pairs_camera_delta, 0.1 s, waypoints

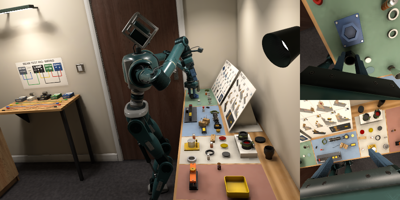R 262 -140 1351, 41 87 27, -14 35 -92, 110. L 363 -40 1989, 14 93 33, 76 12 -64, 29. Base. Camera 723, -14 -93 -34

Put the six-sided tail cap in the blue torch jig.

R: position x=+0 y=+0 z=+0 rotation rx=-0.3 ry=-0.5 rz=+0.4 | L: position x=+8 y=-19 z=+8 rotation rx=+0.2 ry=+0.0 rz=-0.2 grip=-6 | base forward=+0 left=+0 turn_left=+0.0
